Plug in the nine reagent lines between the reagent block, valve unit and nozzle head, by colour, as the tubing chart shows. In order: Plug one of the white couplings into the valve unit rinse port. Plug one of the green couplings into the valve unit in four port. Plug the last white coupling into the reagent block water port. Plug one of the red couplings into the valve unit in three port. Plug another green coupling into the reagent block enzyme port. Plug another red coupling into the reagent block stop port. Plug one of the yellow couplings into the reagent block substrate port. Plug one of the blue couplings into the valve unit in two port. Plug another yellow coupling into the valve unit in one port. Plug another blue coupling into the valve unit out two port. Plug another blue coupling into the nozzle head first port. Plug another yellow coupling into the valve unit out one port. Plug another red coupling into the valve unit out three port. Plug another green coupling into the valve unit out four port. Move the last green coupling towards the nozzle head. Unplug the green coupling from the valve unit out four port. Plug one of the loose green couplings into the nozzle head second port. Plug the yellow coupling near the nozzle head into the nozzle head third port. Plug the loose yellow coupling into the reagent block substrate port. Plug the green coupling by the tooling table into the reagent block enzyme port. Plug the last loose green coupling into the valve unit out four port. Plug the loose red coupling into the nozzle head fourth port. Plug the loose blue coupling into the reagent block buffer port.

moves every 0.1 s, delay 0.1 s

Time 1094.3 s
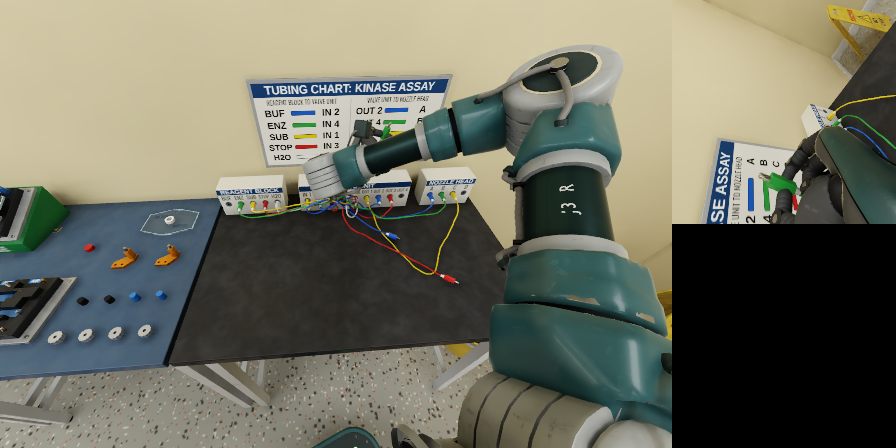C546 R529567390515486598591540491000t516536605i518557608m507545563r490543556l478542551e564528325 E476546

R493493498502496496500
R495494498
R498495498
hold
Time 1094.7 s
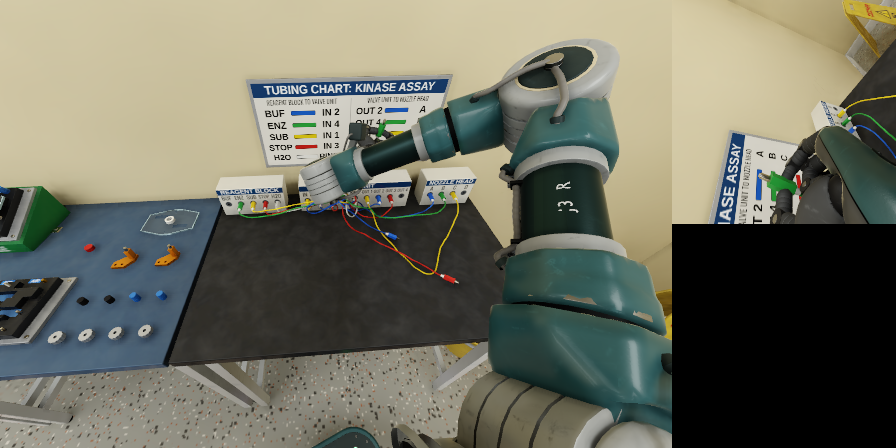C546 R527566390511484598593536496000t516536605i518557608m507545563r490543556l478542551e563527325 E476546

hold
hold
R497496498500499498500
R493494498501498497500t503519490
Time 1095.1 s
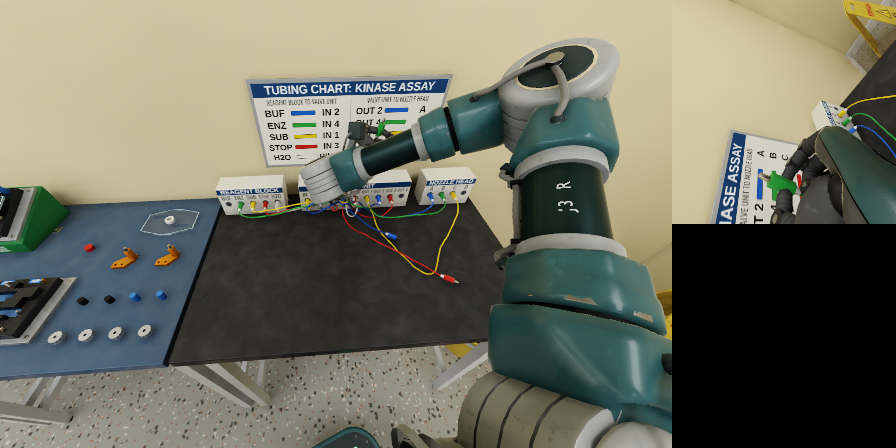C546 R527565390510484598593536496000t516536605i518557608m507545563r490543556l478542551e563527325 E476546

R491494498502497496500
R492494498501497496500
hold
R498497498500499499500
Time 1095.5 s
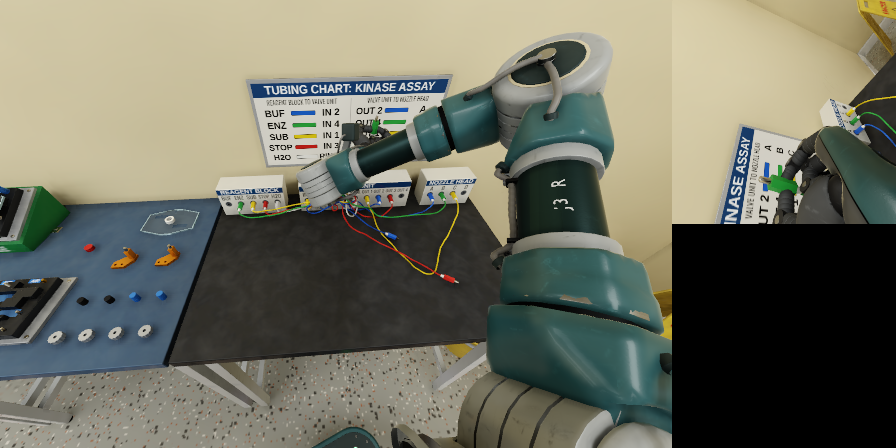C546 R524564390506482598595531500000t514536605i518557608m507545563r490543556l478542551e561526325 E476546

hold
hold
hold
R496496498501499498500
R493495498501498497500
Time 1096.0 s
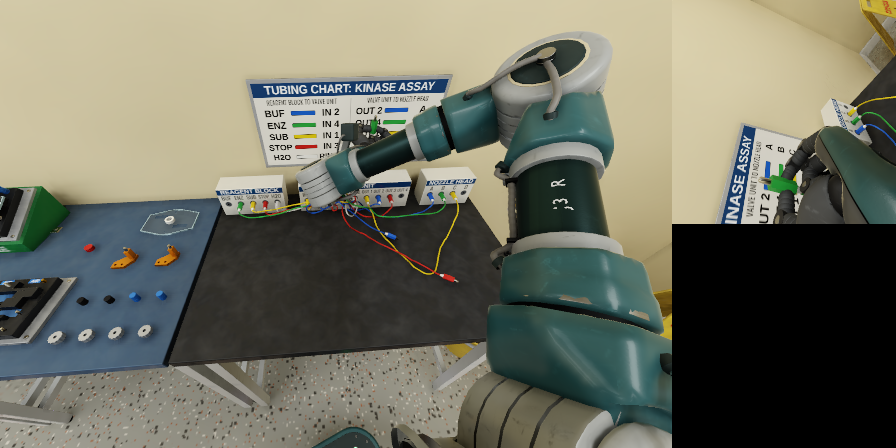C546 R523564390505481598595531501000t514536605i518557608m507545563r490543556l478542551e560526325 E476546

R492495498501497496500
R492495497501497496500
hold
R498497498
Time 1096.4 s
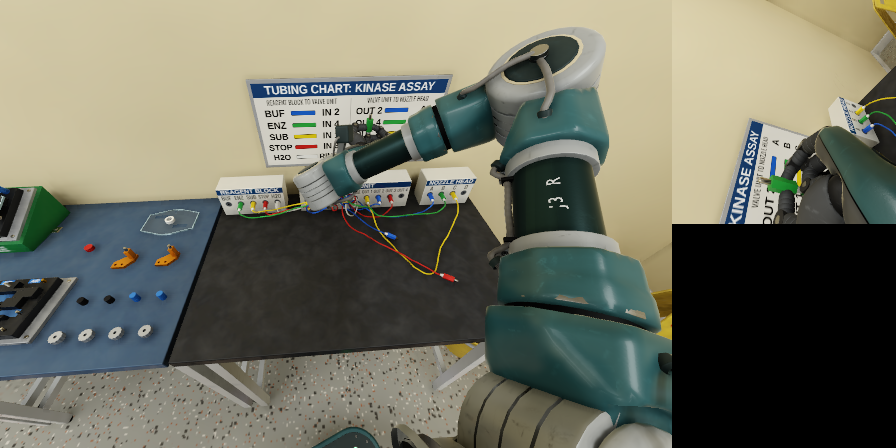C546 R520562390500480598597525505000t514536605i518557608m507545563r490543556l478542551e559525325 E476546

hold
hold
hold
hold
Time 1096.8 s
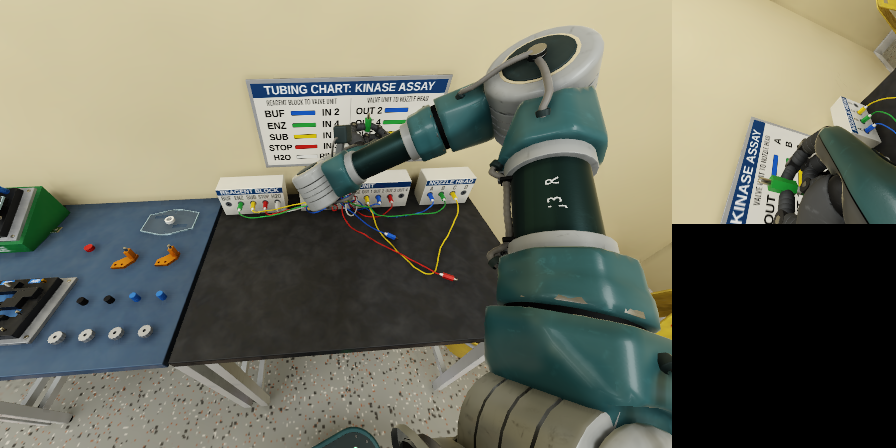C546 R520562390500479598597525505000t514536605i518557608m507545563r490543556l478542551e559525325 E476546

Rt507519490
hold
R500497497
hold
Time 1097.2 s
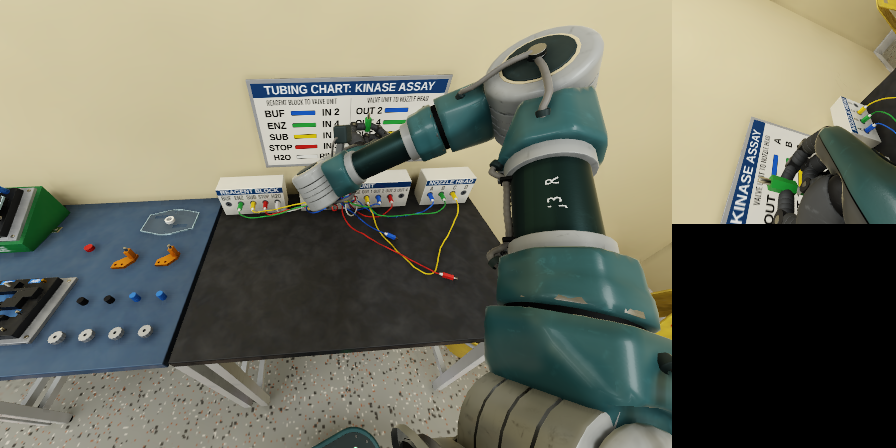C546 R520562390500479598597525505000t515536605i518557608m507545563r490543556l478542551e559525325 E476546

hold
hold
R496497498500499498500
R493496498501498496500
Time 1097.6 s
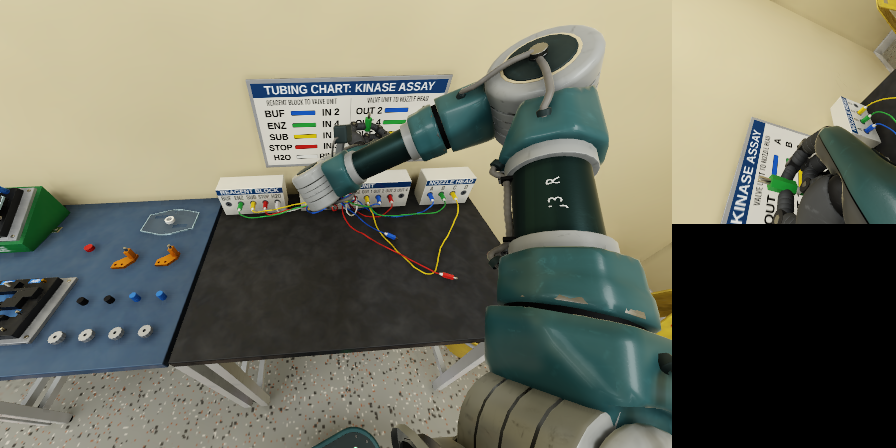C546 R520562390500479598597525505000t515536605i518557608m507545563r490543556l478542551e558525325 E476546

R491496498501497496500
R492496498500497496500
R495496498
hold
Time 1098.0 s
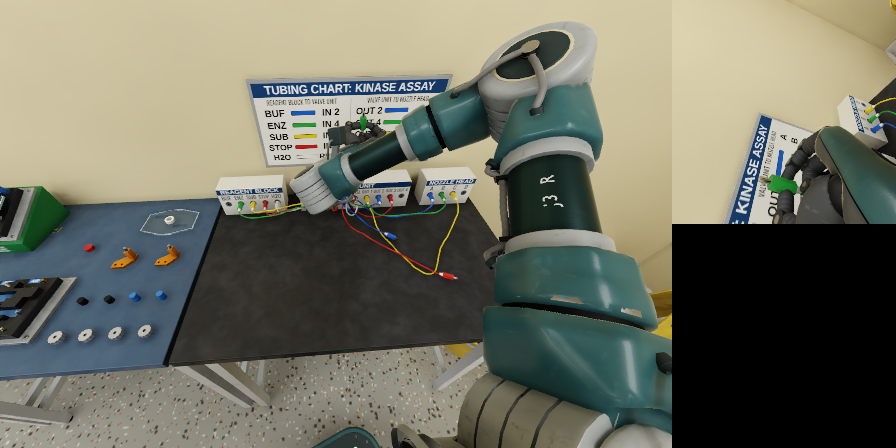C546 R516561390495479598598519509000t515536605i518557608m507545563r490543556l478542551e557524325 E476546

R499498498
hold
hold
R496497498501499498500
R493496498501498496500
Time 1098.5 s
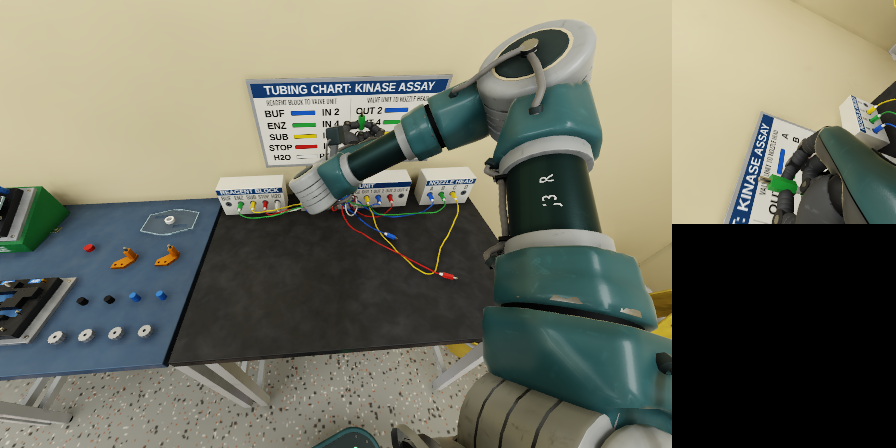C546 R516561390495479598598519509000t515536605i518557608m507545563r490543556l478542551e556524326 E476546

R491496498501498495500
R491496497500498496500
hold
R498497498500499499500
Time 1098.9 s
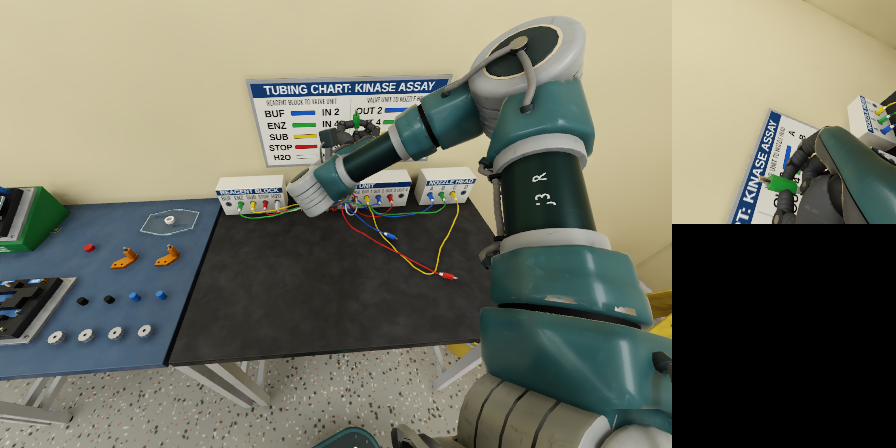C546 R512560390491478597598513512000t515536605i518557608m507545563r490543556l478542551e554523326 E476546

hold
hold
hold
R496497498500499498500
R492497498500498497500
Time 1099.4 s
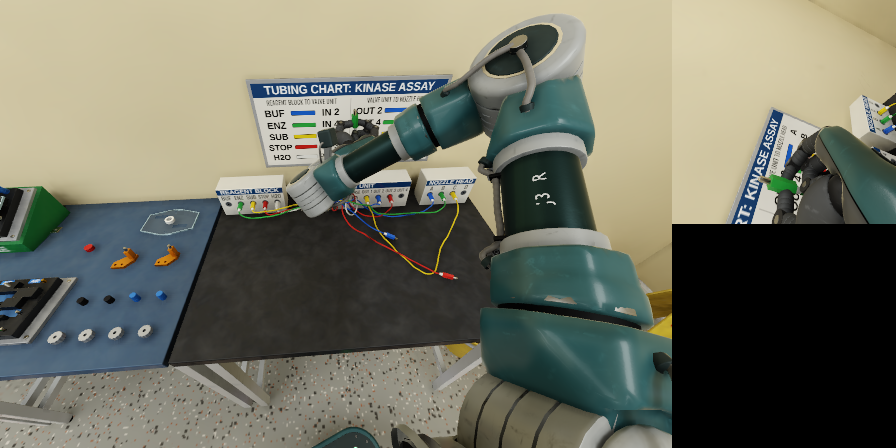C546 R512560390490478597598513513000t515536605i518557608m507545563r490543556l478542551e553523326 E476546

R491497497501498496500
R491497497501498496500
hold
R498497498
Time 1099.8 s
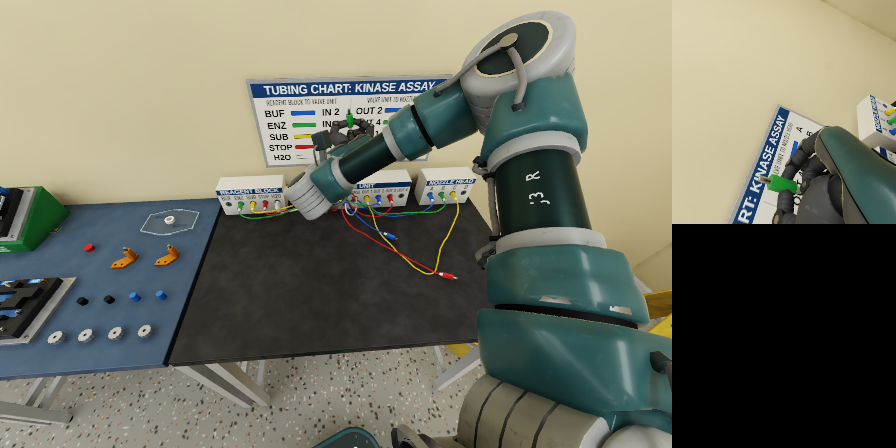C546 R509560389486477596598507516000t515536605i518557608m507545563r490543556l478542551e551522326 E476546

hold
hold
R499498498
hold
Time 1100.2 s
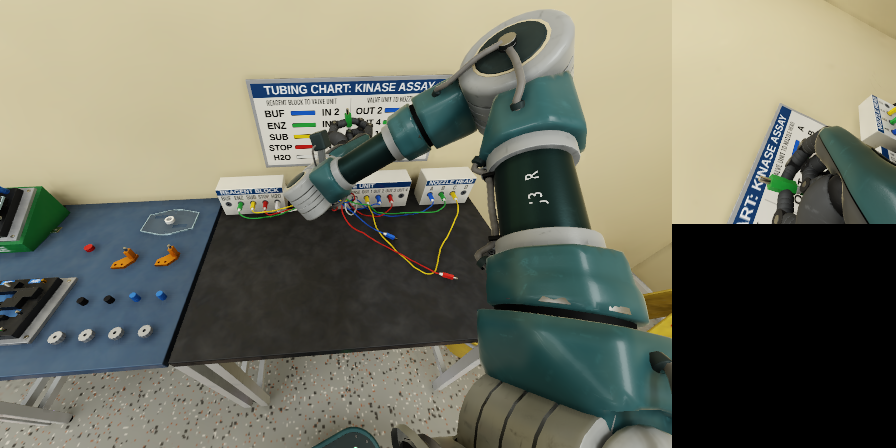C546 R509559389486477596598507516000t515536605i518557608m507545563r490543556l478542551e551522326 E476546

hold
R498498498500499499500
R496497498500499498500
R494497498500498497500
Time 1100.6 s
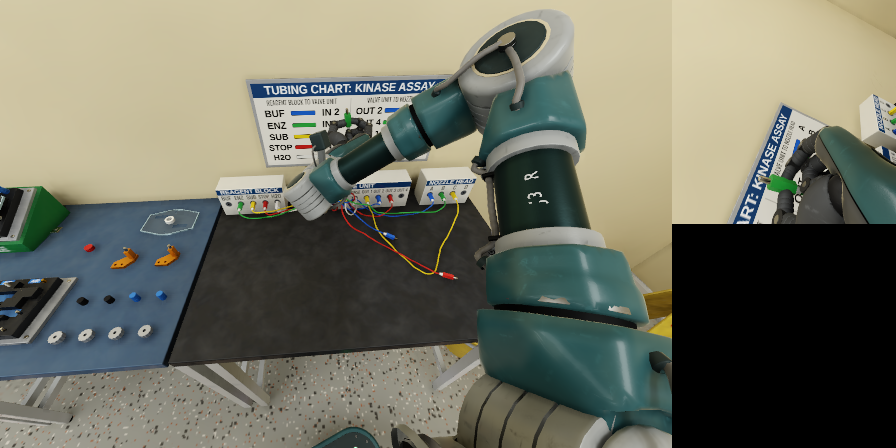C546 R508559390485478596598506517000t515536605i518557608m507545563r490543556l478542551e550522326 E476546

R493497498500498497500t507520489i505479485
R495498498500499497500
hold
hold
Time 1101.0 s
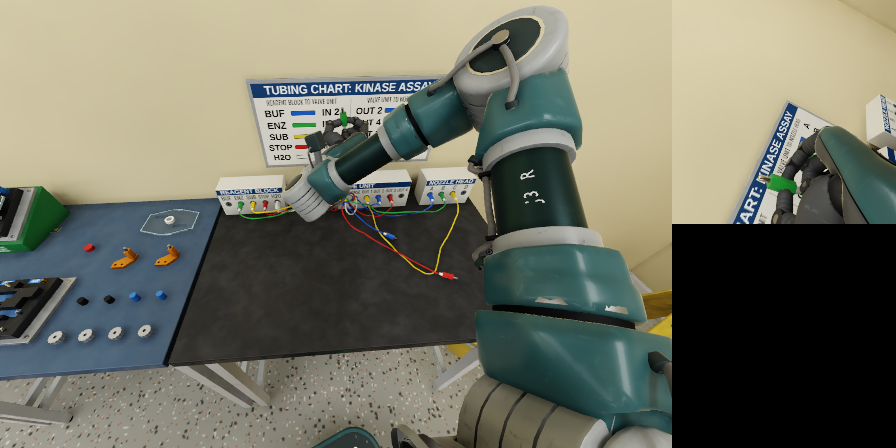C546 R506559390482478596598502519000t516536605i518557608m507545563r490543556l478542551e549522326 E476546

hold
hold
hold
hold
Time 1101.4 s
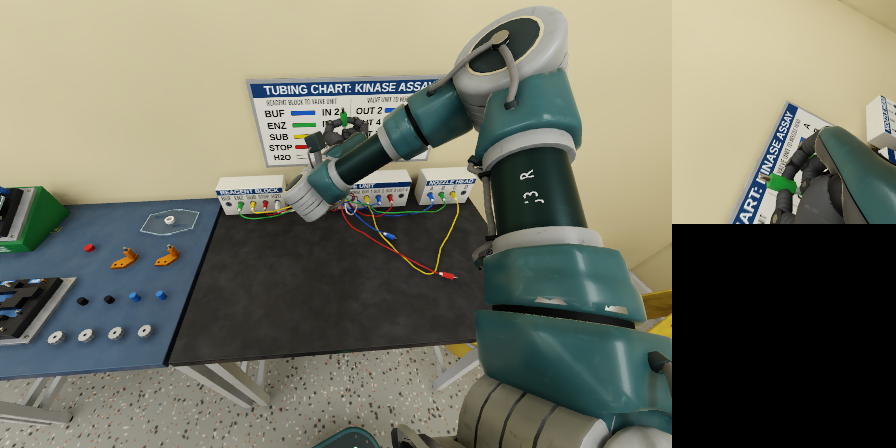C546 R506559390482478596598502519000t516536605i518557608m507545563r490543556l478542551e549522326 E476546

hold
hold
hold
hold
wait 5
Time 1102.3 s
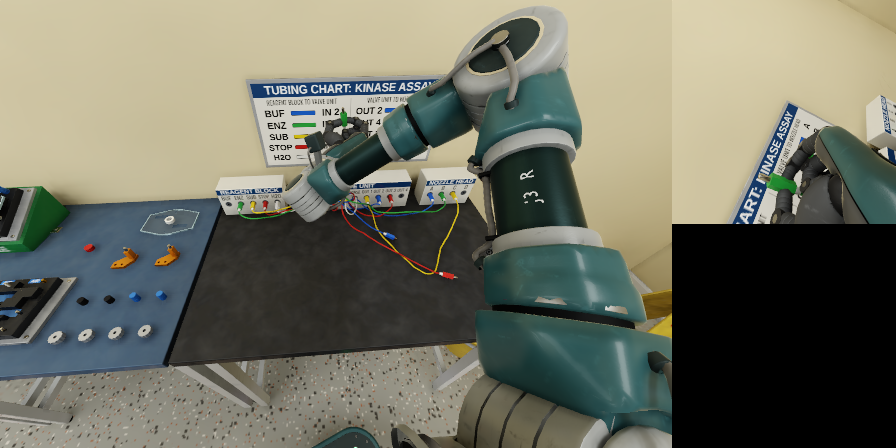C546 R506559390482478596598502519000t516536605i518557608m507545563r490543556l478542551e549522326 E476546

hold
hold
hold
hold
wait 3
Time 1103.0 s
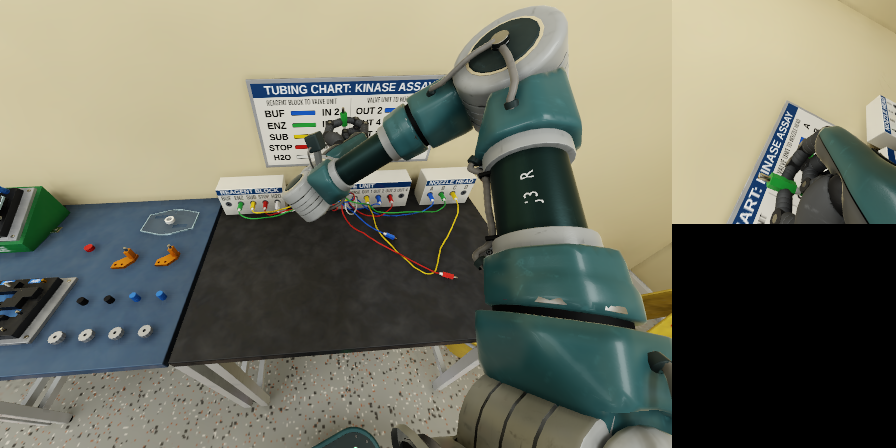C546 R506559390482478596598502519000t516536605i518557608m507545563r490543556l478542551e549522326 E476546

hold
R499497497
hold
R499496498
R500496498
R500496498
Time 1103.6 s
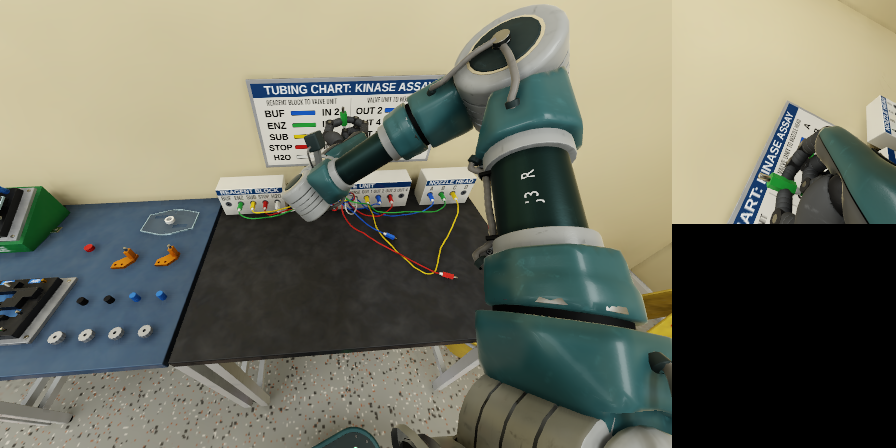C546 R506559389482478596598502519000t516536605i518557608m507545563r490543556l478542551e549521326 E476546

hold
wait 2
R499497498
hold
R499496497t504520489
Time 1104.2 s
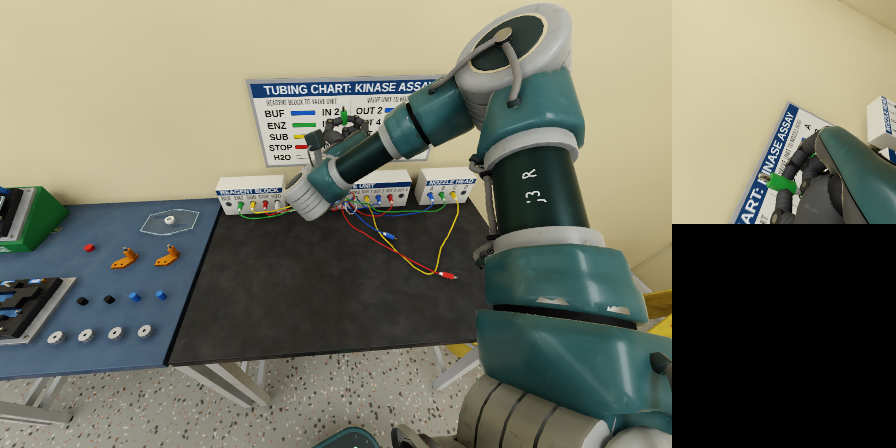C546 R506558389482478596598502519000t516536605i518557608m507545563r490543556l478542551e549521325 E476546

hold
hold
hold
hold
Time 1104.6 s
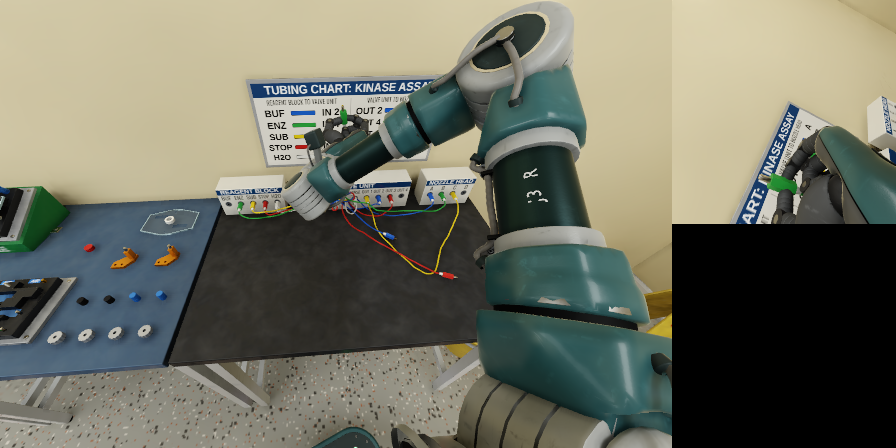C546 R506558389482478596598502519000t515536605i518557609m507545563r490543556l478542551e550521325 E476546

R499497498
hold
R499496498
hold
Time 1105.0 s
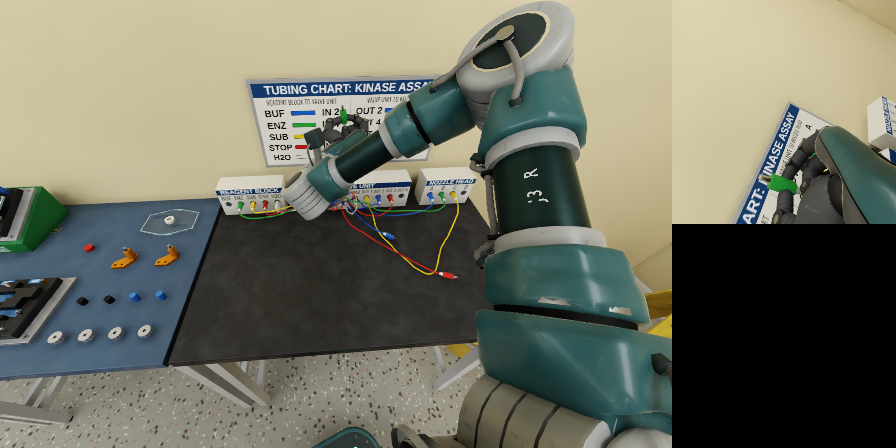C546 R506558389482478596598502519000t515536605i518557609m507545563r490543556l478542551e550521325 E476546

hold
hold
hold
R500497498
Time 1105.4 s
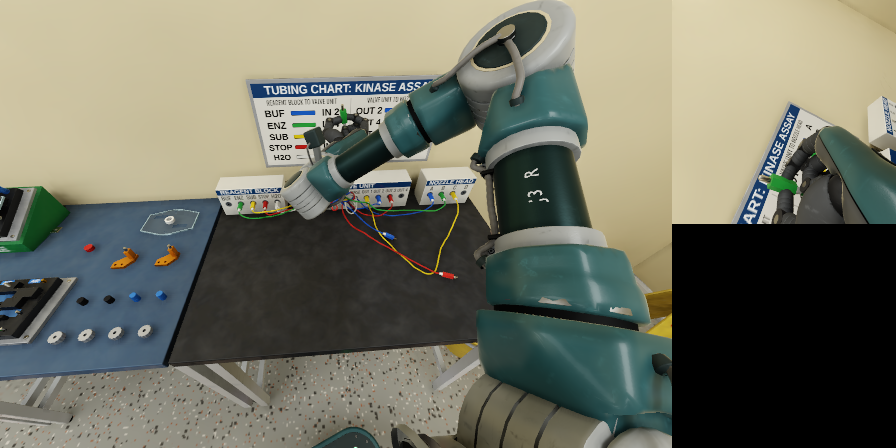C546 R506557389482478596598502519000t515536605i518557609m507545563r490543556l478542551e550521325 E476546

hold
R499496497
hold
hold
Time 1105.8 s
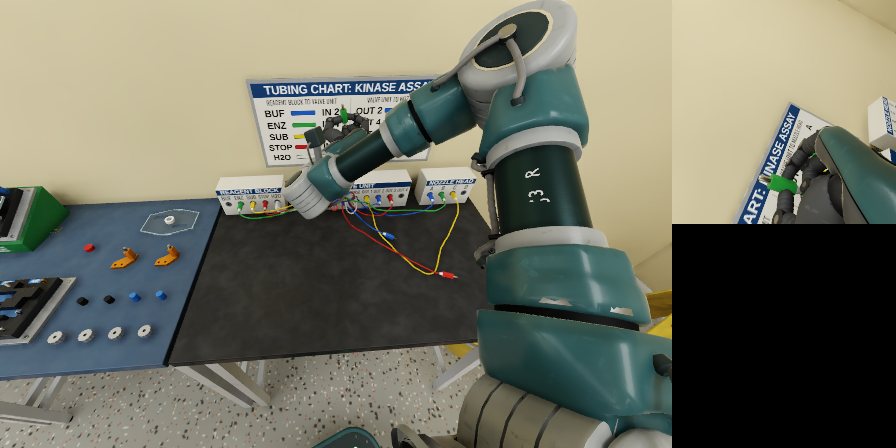C546 R506557389482478596598502519000t515536605i518557609m507545563r490543556l478542551e550520325 E476546

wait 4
R500497498
hold
hold
hold
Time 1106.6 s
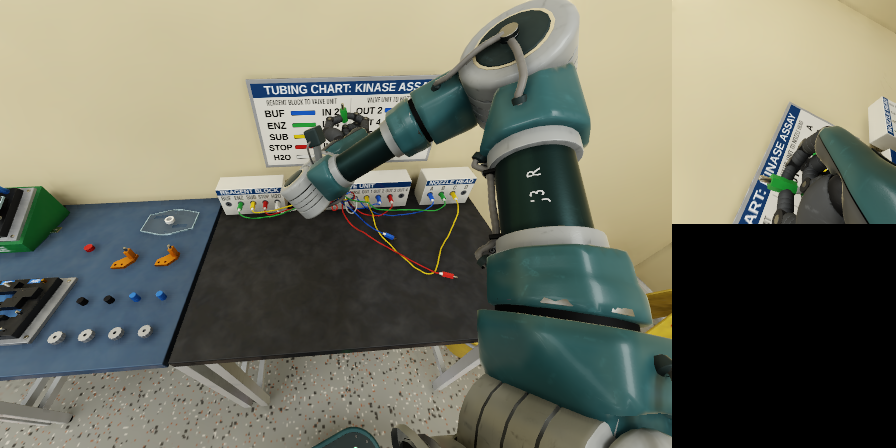C546 R506557389482478596598502519000t515536605i518557609m507545563r490543556l478542551e550520325 E476546

hold
R499497498
hold
hold
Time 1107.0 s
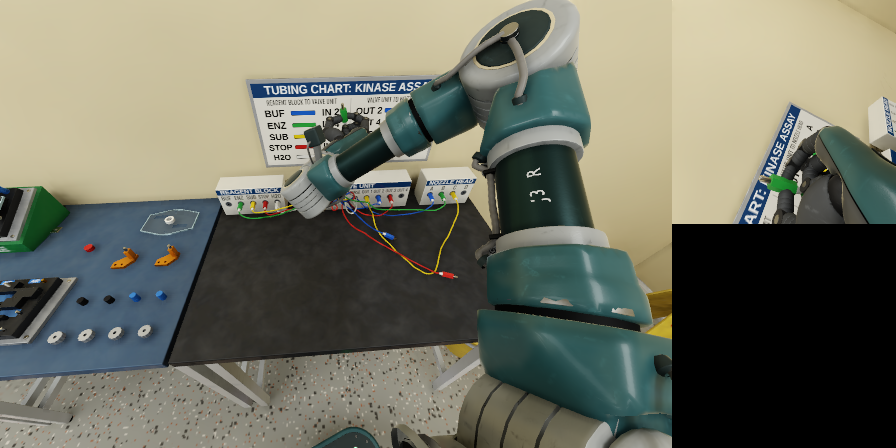C546 R506557389482478596598502519000t515536605i518557609m507545563r490543556l478542551e550520325 E476546

hold
hold
hold
hold
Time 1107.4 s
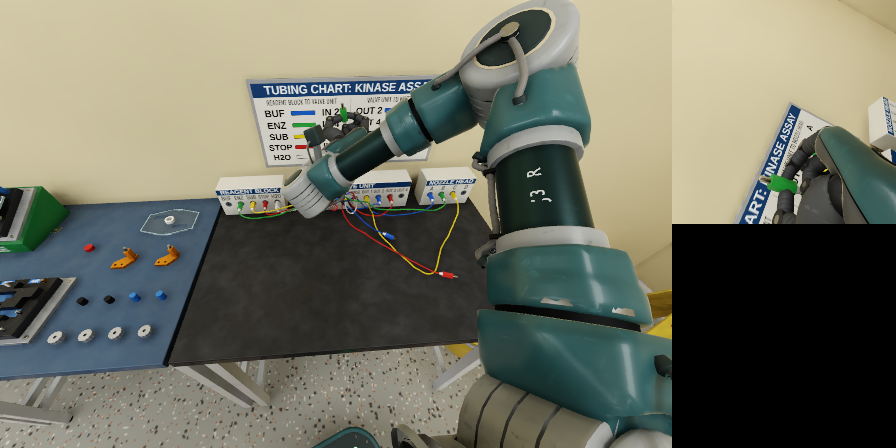C546 R506556389482478596598502519000t515536605i518557609m507545563r490543556l478542551e550520325 E476546

R499497498
hold
R499496498
hold
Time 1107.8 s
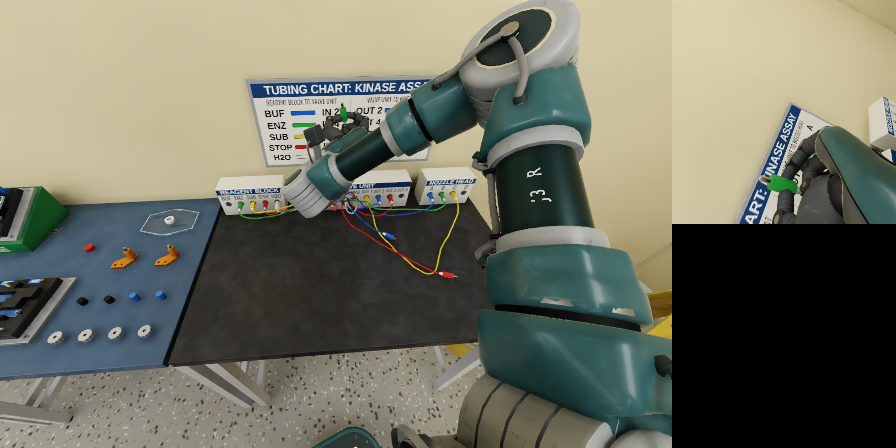C546 R506556389482478596598502519000t515536605i518557609m507545563r490543556l478542551e550520325 E476546

hold
hold
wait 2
R500497497
hold
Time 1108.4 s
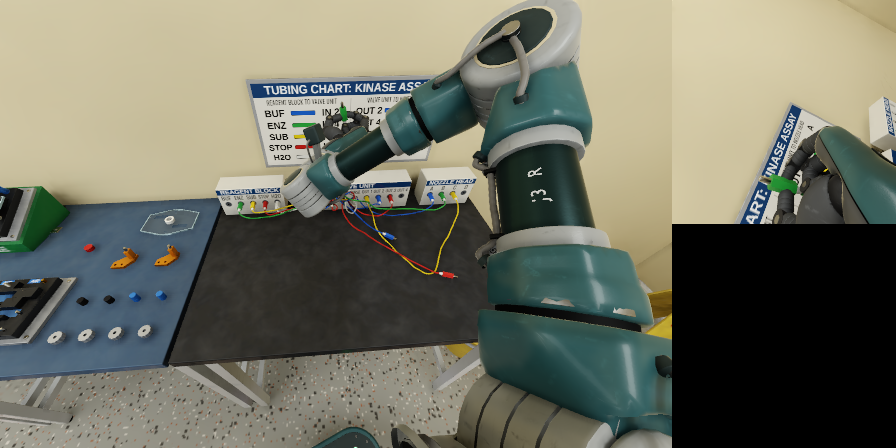C546 R506556389482478596598502519000t515536605i518557609m507545563r490543556l478542551e550520325 E476546

hold
hold
hold
Rt507520489
hold
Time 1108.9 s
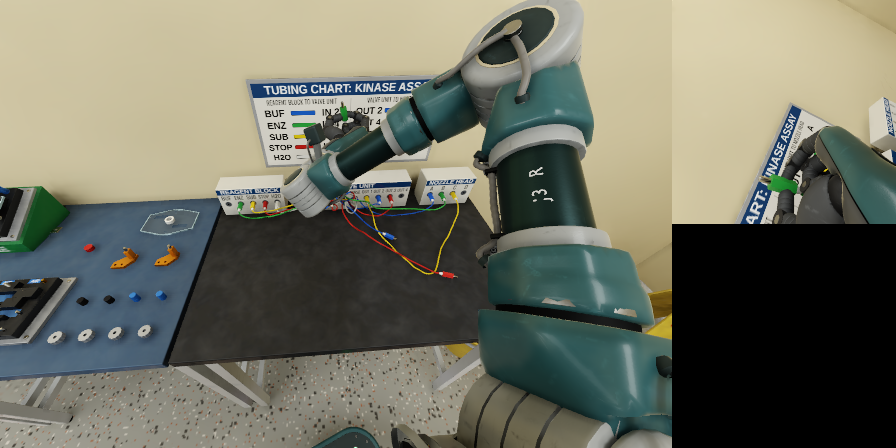C546 R506556389482478596598502519000t515536605i518557609m507545563r490543556l478542551e550520325 E476546

hold
R499497498
hold
hold
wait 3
